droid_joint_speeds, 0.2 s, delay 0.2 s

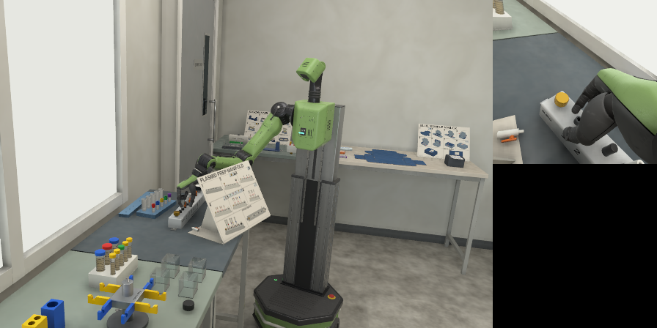R joints 37 18 66 -68 45, 682 -356 96, 17 16 -97, 68 -74 0, 14, tips 15 26 125, 15 68 126, 7 43 74, -10 40 66. Torso joints 786. Base. Camera 2263 742 803, -86 -44 -25, -46 88 6

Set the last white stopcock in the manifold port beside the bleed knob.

[0.52, 0.06, -1.05, 0.55, -0.13, 0.85, 0.000, 0.000, 0.000, 0.000, 0.000, 0.000, 0.000, 0.000, 0.000, 0.000, 0.000, 0.000, -0.001, 0.000, 0.000, 0.00]
